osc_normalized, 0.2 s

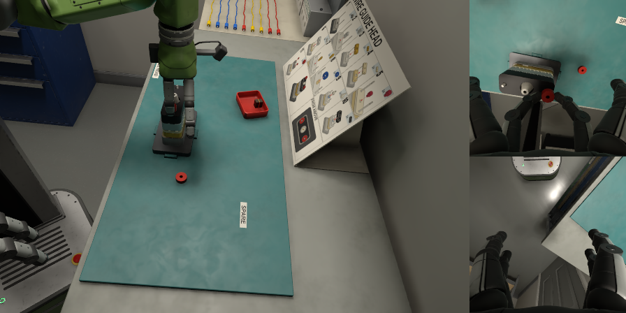R 522 92 190, 0 0 -100, 0 100 0, 126, tips 18 -74 147, 18 74 147, -18 74 147, -18 -74 147. L 334 482 141, 0 -1 -100, 87 -49 0, 126, tips 19 98 131, 18 -104 128, -18 -17 149, -18 18 150. Base. Camera 774 241 580, -46 45 -77, 60 80 11

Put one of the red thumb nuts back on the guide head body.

[0.000, 0.000, 0.000, 0.000, 0.000, 0.000, -1.00, 0.000, 0.000, 0.000, 0.000, 0.000, 0.000, 0.000, 0.000, 0.000, 0.000, 0.000, 0.000, 0.031, -0.032, 0.002, -0.003, 0.006, -0.637, -1.00, 0.000, 0.000, 0.000, 0.000, 0.000, 0.000, 0.000, 0.000, 0.000, 0.000, 0.000, 0.000, 0.000, 0.000, 0.000]
